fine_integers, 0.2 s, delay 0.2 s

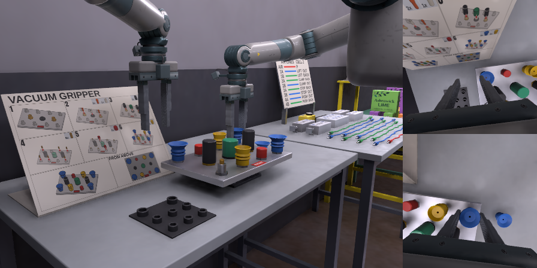R 548 -107 102, 0 -1 -100, 0 -100 1, 57. L 568 231 177, 0 0 -100, 1 -100 0, 59. Base. Camera -118 797 340, 66 -72 -21, -74 -68 0
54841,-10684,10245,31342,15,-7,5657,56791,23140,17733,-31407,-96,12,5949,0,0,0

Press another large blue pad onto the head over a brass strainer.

54889,-10698,8933,31355,1,-12,4642,56774,23120,17725,-31400,-95,17,5949,-4,5,0
